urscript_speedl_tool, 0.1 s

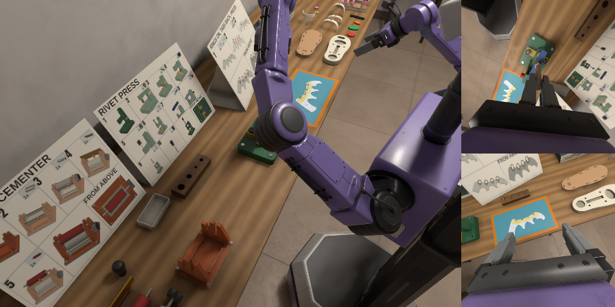R 492 653 1104, -54 74 40, 59 0 81, 94. L 116 563 814, 1 100 1, -99 1 17, 13. Base. Camera 1649, 0 75 66, 100 0 0

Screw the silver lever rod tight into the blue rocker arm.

speedl(in_tool([0.000, 0.000, 0.000, 0.00, 0.00, 0.00]), a=5) # right
rq_move(0) # right
speedl(in_tool([0.000, 0.000, 0.000, -0.01, 0.02, 2.05]), a=5) # left
rq_move(238) # left
set_base([0.000, 0.000, 0.00])
